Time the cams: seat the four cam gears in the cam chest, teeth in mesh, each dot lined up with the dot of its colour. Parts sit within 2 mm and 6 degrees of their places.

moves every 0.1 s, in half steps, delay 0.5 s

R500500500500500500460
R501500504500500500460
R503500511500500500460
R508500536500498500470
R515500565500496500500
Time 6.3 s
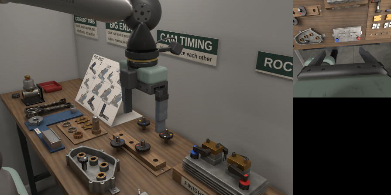C522 R496568381500600500561500421110e406497377

R520502592500496500500
R523504610500496500500
R524516618500494500500
R526536619500494500500
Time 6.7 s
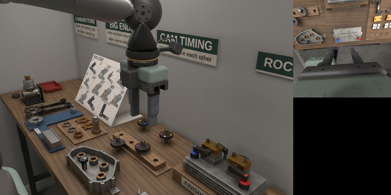C522 R496568383500600500561500421042e406497377

R528556620500494500500
R526568621502494499500
R526574619502494499500
R526576619500494500500
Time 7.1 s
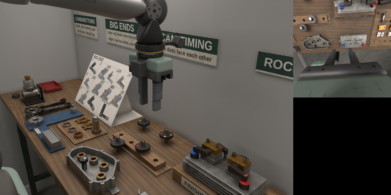C522 R501569408500600500564500423040e416498381

R528578620500496500500
R526578621501494498500
R526576621502494499500
R526576619502494499500
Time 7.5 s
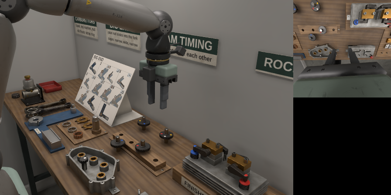C522 R507583435500600500568500426040e432504390

R528576613501494498500
R526576606501496498500
R520574586500496500500
R513572559
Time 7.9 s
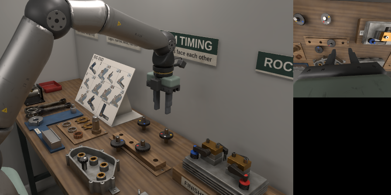C522 R512598459500600499571500429040e444512401

R510560530
R505546512
R502528501
R502514499
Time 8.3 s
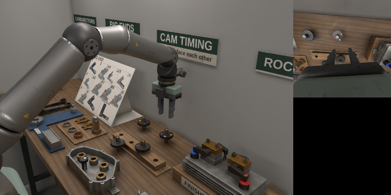C522 R517615483500600499573500432040e456530419

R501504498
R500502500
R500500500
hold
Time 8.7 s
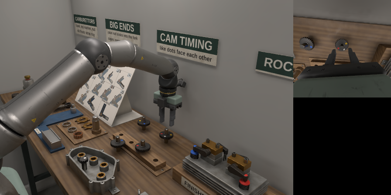C522 R518628490500600499574500432040e461541427

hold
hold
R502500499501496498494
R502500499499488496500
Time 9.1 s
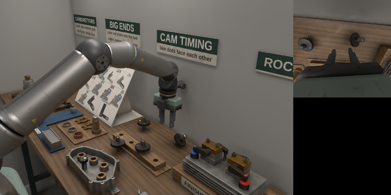C522 R519629490500600500574500432040e461541427

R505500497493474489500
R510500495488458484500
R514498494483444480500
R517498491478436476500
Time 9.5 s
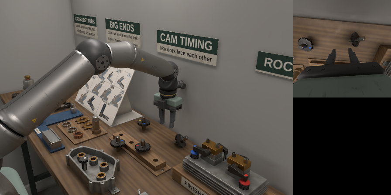C522 R519629489500600500574500433034e461541426

R517500493474434477500
R517498493469434480500
R517496491464434481500
R517496493462436482500
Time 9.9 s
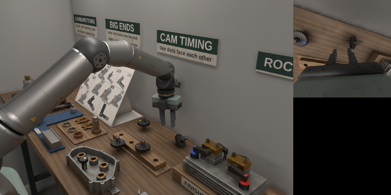C522 R521629488513599493590486459034e458540428

R517496493457438485500e487502515
R517498493454440488500
R517498491451444489500
R515500492449446489500
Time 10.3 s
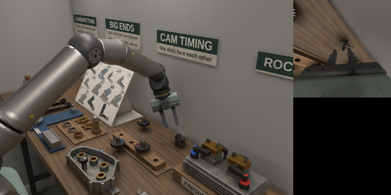C522 R524629487532594484595469507034e455538430

R514506494450452491500
R512512493456460495500
R507514496468474496500
R505514497480486496500
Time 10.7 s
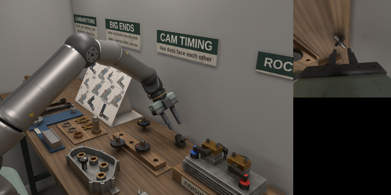C522 R528628485551582474575471559034e452538434

R502512499490492497500
R500510500
R500504500500500500500
R500504500
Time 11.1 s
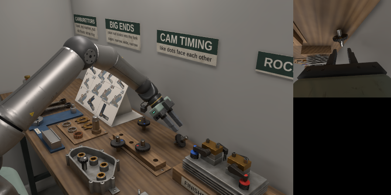C522 R531629483566568468548495587034e449541439

hold
hold
hold
R507504496
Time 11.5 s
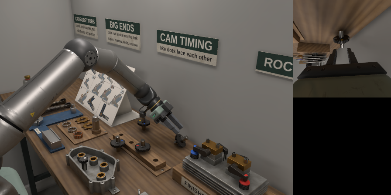C522 R532632483569565467544500590034e448544441

R515512492
R525522487
R529528486500502500500
R522522488
R512512493
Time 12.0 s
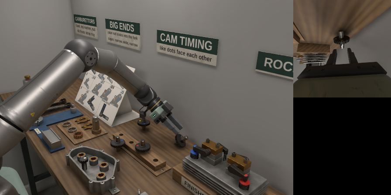C522 R532632483568565467544500590034e449544441

R505504497
R502502499
R500500500500500500466
hold
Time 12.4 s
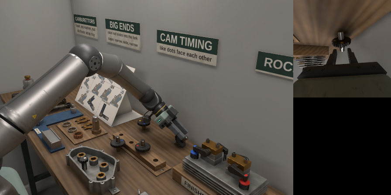C522 R537637481568565466545500589034e452547441

hold
hold
hold
hold
